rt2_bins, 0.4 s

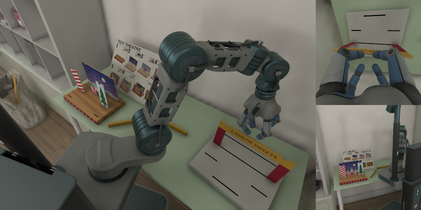R 321 -495 253, -8 -19 -98, 93 35 -15, 39, tips 0 -29 157, 28 0 157, 0 29 157, -29 0 157. Base. Camera -200 -286 809, 67 23 -71, 33 -94 0

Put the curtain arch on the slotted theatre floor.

0 127 127 118 128 128 128 206 128 132 128 125 128 128 128 124 128 132 128 128 128 128 128
